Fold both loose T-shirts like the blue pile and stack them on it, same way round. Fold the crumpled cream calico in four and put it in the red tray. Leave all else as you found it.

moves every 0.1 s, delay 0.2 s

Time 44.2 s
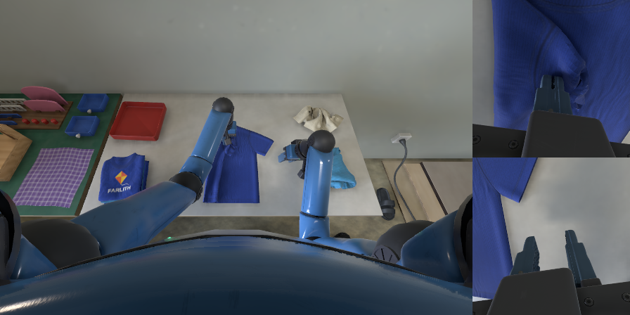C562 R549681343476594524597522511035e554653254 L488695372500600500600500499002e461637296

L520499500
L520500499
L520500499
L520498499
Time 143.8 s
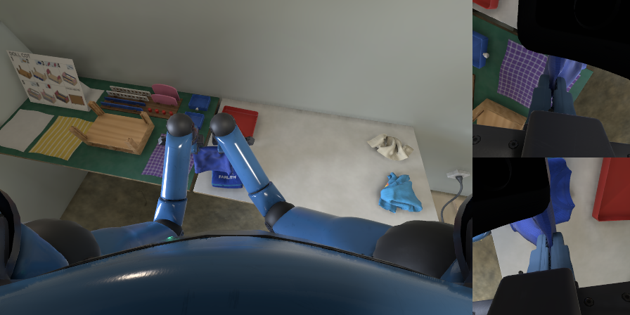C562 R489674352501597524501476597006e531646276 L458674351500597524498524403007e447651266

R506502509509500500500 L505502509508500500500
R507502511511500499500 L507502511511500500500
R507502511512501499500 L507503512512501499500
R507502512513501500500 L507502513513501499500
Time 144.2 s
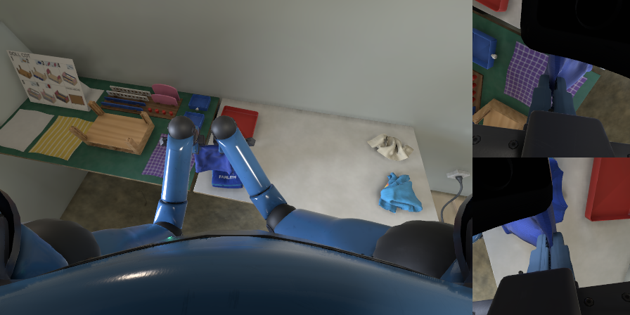C562 R491675354501595532501468595006e533647274 L459675354501595531498531405007e448652263

R507503512513500500500 L506502513513500500500
R507503512512500499500 L506502513512500500500
R507502512512500499500 L507502512512500499500
R507502512513500500500 L507502513513501499500
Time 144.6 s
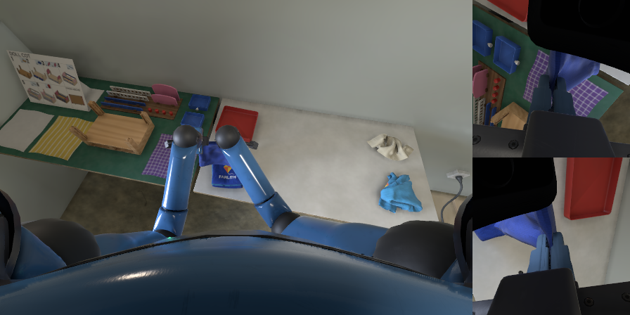C562 R494676360502587548502452587006e537649269 L462676360501587549498549413007e447653258

R507502511513501500500 L506502512513501500500
R507501511513501500500 L507501512512500500500
R506501511512500500500 L507502512512500499500
R507502512512500500500 L506502512513501499500
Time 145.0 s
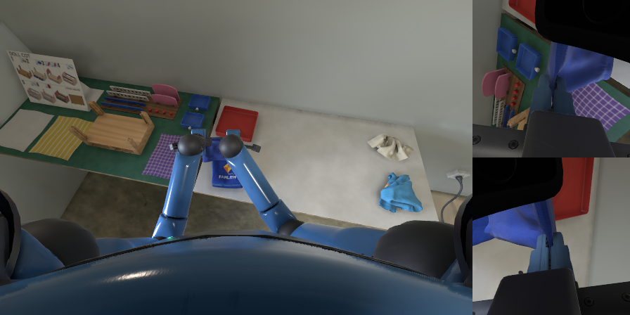C562 R496677364502579562502438579006e540651264 L465677365503578562498562422007e446653253

R507502512513501499500 L506501512513501500500
R507501511513501499500 L506501512512500500497
R507501511512501500506 L507501512512500499500
R507501511512501500500 L506501512512500499500
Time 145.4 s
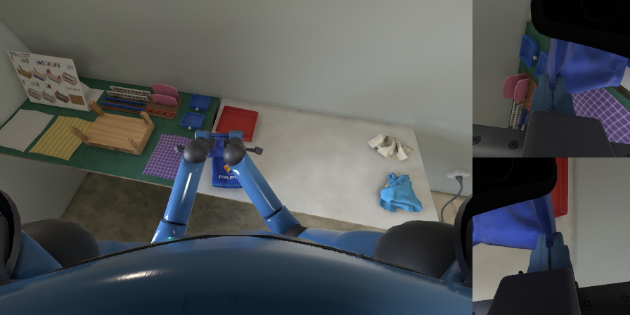C562 R500678370504564577502423564006e543652260 L468678371504564577497577436007e446653250

R506501508510500500500 L505501509510500500500
R505500505507500500500 L504500506507500500506
R503500503504500500500 L502500503504500500500
hold
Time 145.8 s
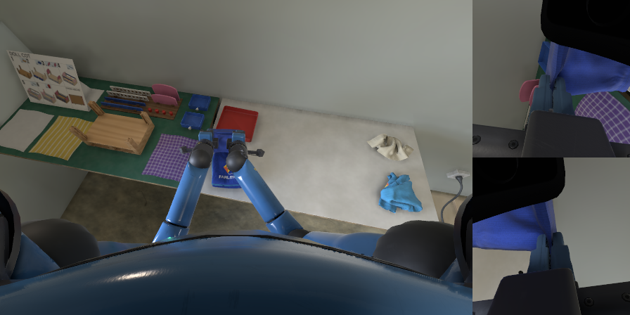C562 R502679375504550587502413550006e545652257 L471679376504550587498587450005e445653249

hold
hold
hold
hold
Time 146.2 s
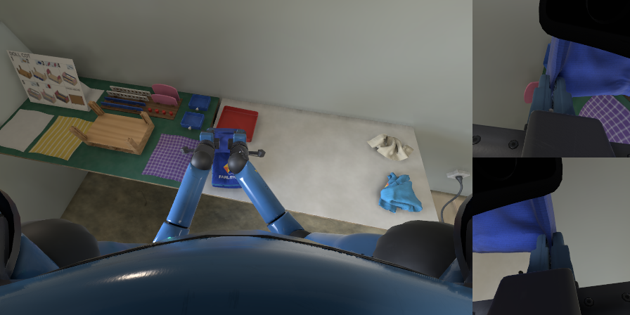C562 R503679375504547588502412547006e545652257 L471679377504547588498588453006e445653249

hold
hold
R500499500
L499499500
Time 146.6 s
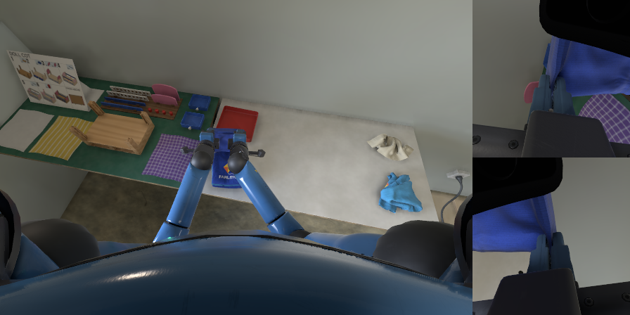C562 R503679375504547588502412547006e545652257 L471679377504547588498588453006e445653249

hold
L500499500
hold
hold
